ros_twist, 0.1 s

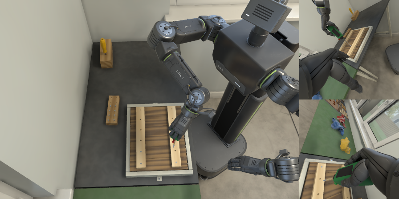R 473 98 1043, 8 -10 -99, 92 40 3, 36, tips 7 3 104, 19 51 107, 2 54 109, -13 55 104, -29 46 93. L 332 343 1017, 0 0 -100, -50 87 0, 81, tips 13 10 103, 18 -89 104, 3 -90 105, -11 -90 102, -24 -88 86. Base. Camera 808 406 1993, -28 -46 -84, -85 53 0

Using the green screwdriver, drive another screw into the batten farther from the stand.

right_twist: {linear: {x: -0.004, y: 0.004, z: -0.005}, angular: {x: 0.00, y: 0.00, z: 0.00}}
right_gripper: {position: 0.022}
right_thumb: {thumb_x: 0.000, thumb_y: 0.000, thumb_z: 0.000}
right_index: {index_x: 0.000, index_y: 0.000, index_z: 0.000}
right_middle: {middle_x: 0.000, middle_y: 0.000, middle_z: 0.000}
right_ring: {ring_x: 0.000, ring_y: 0.000, ring_z: 0.000}
right_little: {little_x: 0.000, little_y: 0.000, little_z: 0.000}
left_twist: {linear: {x: 0.000, y: 0.000, z: 0.000}, angular: {x: 0.00, y: 0.00, z: 0.00}}
left_gripper: {position: 0.081}
left_thumb: {thumb_x: 0.000, thumb_y: 0.000, thumb_z: 0.000}
left_index: {index_x: 0.000, index_y: 0.000, index_z: 0.000}
left_middle: {middle_x: 0.000, middle_y: 0.000, middle_z: 0.000}
left_ring: {ring_x: 0.000, ring_y: 0.000, ring_z: 0.000}
left_little: {little_x: 0.000, little_y: 0.000, little_z: 0.000}
cmd_vel: {linear: {x: 0.000, y: 0.000}, angular: {z: 0.00}}
